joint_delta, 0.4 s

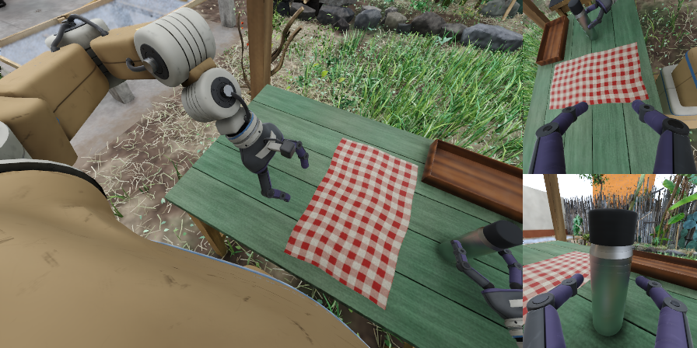R joints -2 23 17 72 -49 20 95, 468 -338 891, 86 49 -10, 50 -87 0, 77, tips 0 -47 146, 0 47 147. L joints 75 45 -68 139 -70 -14 172, 319 102 1040, 23 -57 -79, -96 1 -28, 65, tips 0 41 146, 0 -40 147. Torso joints 569. Base. Head 31 57. Camera 77 36 1425, 47 29 -84, 52 -86 0

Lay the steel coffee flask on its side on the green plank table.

R506497497498503494500492t500506500i500495500 L500500500500500500500501t500501500i500500500 B500500500
